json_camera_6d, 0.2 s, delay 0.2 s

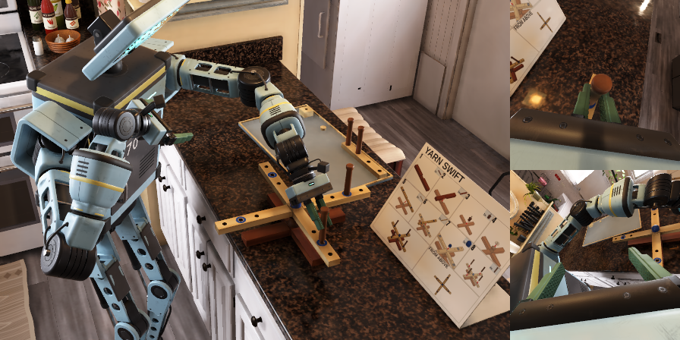R -206 -124 1553, 51 -10 85, 65 69 -30, 110. L 179 140 1623, 39 92 -10, -85 31 -43, 17. Base. Camera 1209, 1 -82 -58
{"right": {"position": [-0.206, -0.124, 1.553], "rotation": [0.561, -0.712, -0.422, 0.652, 0.694, -0.305], "gripper": 0.110}, "left": {"position": [0.179, 0.140, 1.623], "rotation": [0.361, -0.254, -0.897, -0.848, 0.312, -0.429], "gripper": 0.017}, "base": [0.000, 0.000, 0.000]}

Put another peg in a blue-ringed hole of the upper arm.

{"right": {"position": [-0.205, -0.123, 1.553], "rotation": [0.561, -0.712, -0.422, 0.652, 0.694, -0.305], "gripper": 0.110}, "left": {"position": [0.179, 0.148, 1.628], "rotation": [0.362, -0.254, -0.897, -0.848, 0.311, -0.430], "gripper": 0.000}, "base": [0.000, 0.000, 0.000]}
